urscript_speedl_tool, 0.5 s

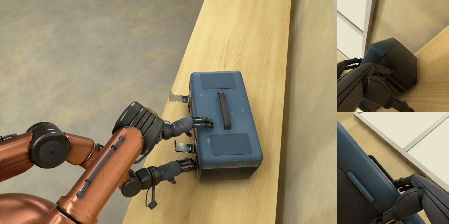R 111 872 557, 71 69 14, 67 -73 12, 81, tips 13 -9 104, 18 89 104, 3 90 105, -11 90 102. L 58 971 425, 53 81 23, -74 58 -33, 81, tips 13 10 103, 17 -88 105, 3 -90 105, -11 -90 102. Camera 1587, 0 81 58, 100 0 0

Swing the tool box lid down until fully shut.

speedl(in_tool([0.001, -0.006, 0.005, 0.06, 0.00, 0.01]), a=5) # right
rq_move(0) # right
set_thumb([0.000, 0.000, 0.000]) # right
set_index([0.000, 0.000, 0.000]) # right
set_middle([0.000, 0.000, 0.000]) # right
set_ring([0.000, 0.000, 0.000]) # right
speedl(in_tool([0.000, 0.001, -0.002, 0.00, 0.00, 0.00]), a=5) # left
rq_move(0) # left
set_thumb([0.000, 0.000, 0.000]) # left
set_index([0.000, 0.000, 0.000]) # left
set_middle([0.000, 0.000, 0.000]) # left
set_ring([0.000, 0.000, 0.000]) # left
